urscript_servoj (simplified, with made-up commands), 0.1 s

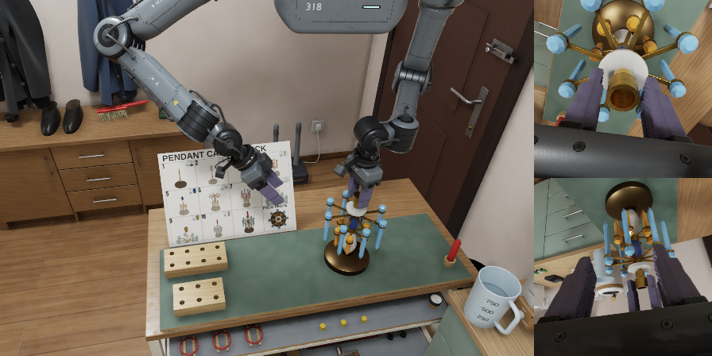R joints 8 63 -56 118 -40 -11 23, 248 -154 300, 1 62 -79, -100 2 0, 60. L joints -19 3 -21 111 -61 -95 -167, 236 72 262, 0 0 -100, -93 -36 0, 41. Torso joints 771. Base. Camera 1083 -219 1016, -78 4 -63, 3 100 2
right: servoj([0.1371, 1.0910, -0.9696, 2.0618, -0.7000, -0.1917, 0.3934])
right: rq_move(92)
left: servoj([-0.3239, 0.0493, -0.3713, 1.9327, -1.0607, -1.6579, -2.9140])
left: rq_move(145)
set_torso([0.771])
set_base([0.000, 0.000, 0.0000])

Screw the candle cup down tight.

right: servoj([0.1374, 1.0919, -0.9692, 2.0634, -0.7006, -0.1919, 0.3947])
left: servoj([-0.3264, 0.0461, -0.3668, 1.9348, -1.0660, -1.6604, -2.8473])
